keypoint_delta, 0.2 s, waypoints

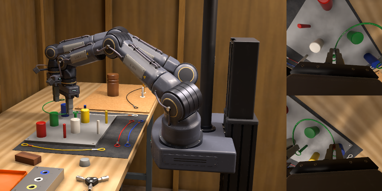R -406 483 1796, 0 100 0, -55 0 84, 9. L -320 505 1667, 0 100 0, -55 0 84, 9. Base. Camera 594, 0 25 97, 100 -1 0

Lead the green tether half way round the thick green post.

R498501501496499508505499493 L498520501504500493494500508 B500500500
